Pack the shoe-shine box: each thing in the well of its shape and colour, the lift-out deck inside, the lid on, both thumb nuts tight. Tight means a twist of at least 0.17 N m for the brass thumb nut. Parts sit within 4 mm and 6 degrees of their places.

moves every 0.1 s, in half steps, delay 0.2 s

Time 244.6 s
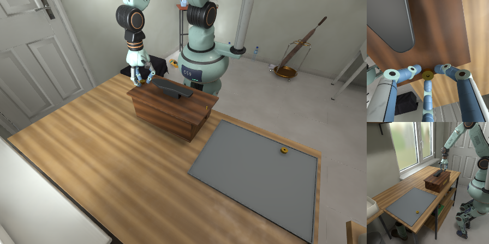C547 R454604413499600500404499472032t500476647i521512646m479512646e494478457

R500500500500396500500
R500500500499394498500
R500500500502394499500
R499500498502396499500
R499500498500394500500
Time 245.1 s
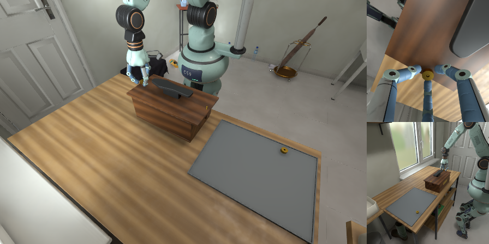C547 R454604413500600500470500404032t500476647i521512646m479512646e494478457

R500500500500394500500
R501500502500394500500
R500500500500394500500
R500500500500394500500
R500500500500396500500
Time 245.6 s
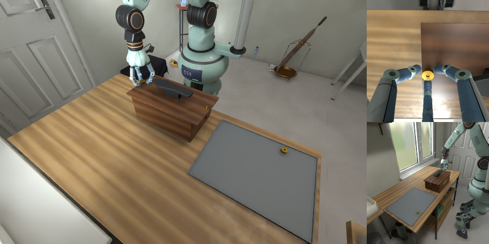C547 R454604413500600500564500423032t500476647i521512646m479512646e494478457

R500500500502396499500
R500500500502394499500
R500500500500394500500
R500500500500402500500
R500500500500438500500
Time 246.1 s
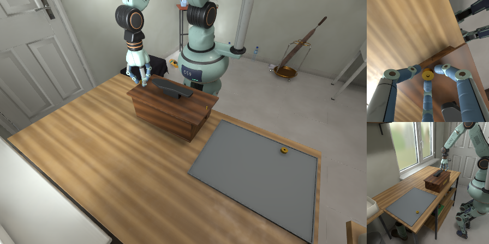C547 R454604413500600500599500511032t500476647i521512646m479512646e494478457

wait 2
R500500500500500500500
hold
Rt500506500i496497501m505498501
R500500500500502500500t500503499i499499499m502499499
Rt500509497i490494496m510494496
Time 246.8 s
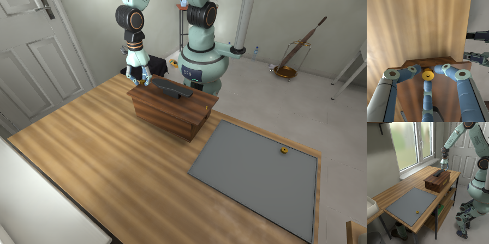C547 R454604413500600501593500538031t500477647i520512646m480512647e494478457

R500500500500504500500t500516493i481489490m519489489
R500500500500506500500t500520490i476486486m524486485
R500500500500514500500t500518491i479488487m522487486
R500500500500528500500t500512494i485492492m515491492
R500500500500558500500t500511495i486493493m514492493
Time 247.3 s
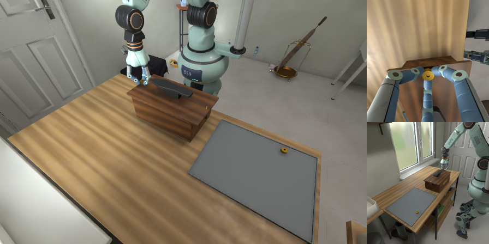C547 R454604413500600500595500532018t500483645i515508644m486508644e494478457

R500500500500586500500
R500500500500600500500t500512494i484492491m515491491
R500500500500602500500t500515492i482491489m518489489
R500500500500604500500t500517491i479490487m520488487
R500500500500604500500i478489487m521488487
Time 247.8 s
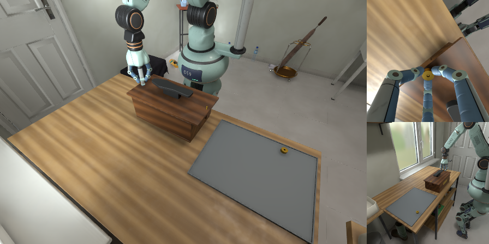C547 R454604413500600500591500458018t500483645i515508645m486508645e494478457

R502500499501604502500t500517491
R502500499501602502500
R500500500498602501500
R500500500498602501500
R502498499500602500500
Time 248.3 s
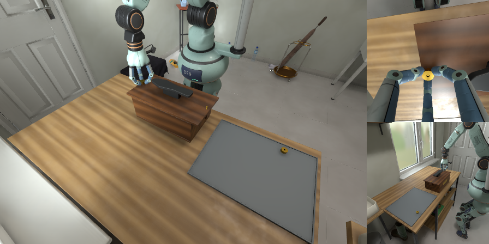C547 R454604413500600500517500401017t500483645i515508645m486508645e494478457

R502500499500602500500
R500500500500604500500
R500498500500604500500
R499500498498602501500
R499500498498598501500
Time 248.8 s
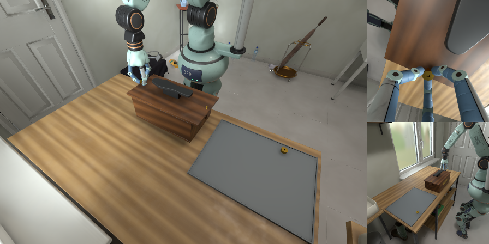C547 R454604413500600501429500429018t500483645i515508645m486509645e494478457

R500498500500576500500
R499500498500552500500
R499500498500540500500t500512494i484495492m514490491
R500498500500538500500i485497493m513489492
R500498500500538500500i484498493
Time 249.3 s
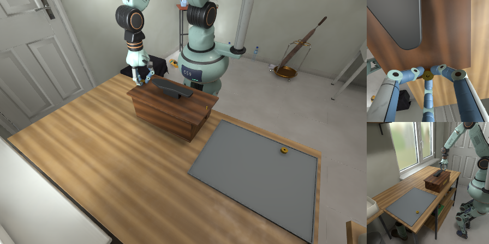C547 R454604413500600500401500486017t500483645i516506644m486510645e494478457

R500500500500536500500
R500500500500538500500m513488492
R500500500500538500500i483497491m514487490
R500500500500538500500t500514493i480496490m516485489
R500500500498536501500t500516492i478495488m518484487
